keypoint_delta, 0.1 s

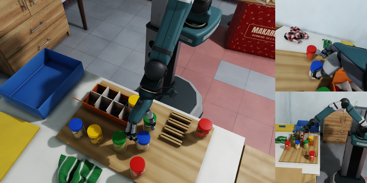R 26 725 371, 21 92 -33, -80 -3 -60, 65, tips 15 7 125, 21 87 126, 4 87 126. Base. Camera 1632, 0 79 61, 100 0 0

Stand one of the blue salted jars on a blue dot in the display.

R500520500504499503496499497t500500500i500500500m500500500
